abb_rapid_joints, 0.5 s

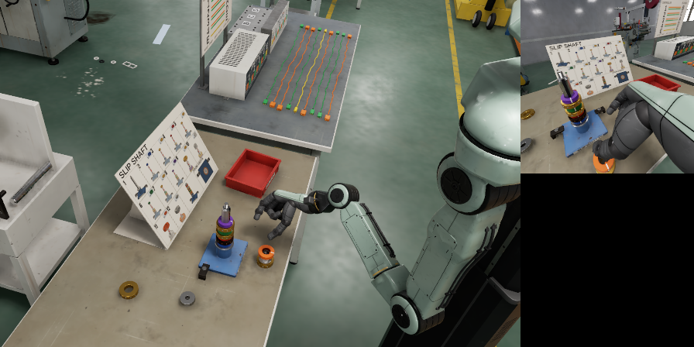R joints 89 -8 116 35 -69 11, 255 -432 934, 64 4 -77, 6 -100 0, 42, tips 19 14 149, 19 98 150, 8 53 90, -14 48 79. Torso joints 722. Base. Camera 751 375 1967, -37 -65 -66, -90 43 8
MoveAbsJ [88.8,-7.6,115.8,34.9,-69.0,10.8], vmax, fine, tool0;
g_MoveTo 42.5;
Set_thumb [19.1,13.8,148.6];
Set_index [19.3,98.1,150.0];
Set_middle [7.8,52.7,89.5];
Set_ring [-13.5,48.3,79.2];
Set_torso [722.0];
Set_base [0.0,0.0,0.0];

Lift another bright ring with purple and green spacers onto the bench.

MoveAbsJ [73.7,-1.1,108.3,25.0,-60.8,24.0], vmax, fine, tool0;
g_MoveTo 42.2;
Set_thumb [18.8,13.4,148.6];
Set_index [19.9,97.5,150.0];
Set_middle [7.8,52.7,89.7];
Set_base [-0.2,0.0,0.0];
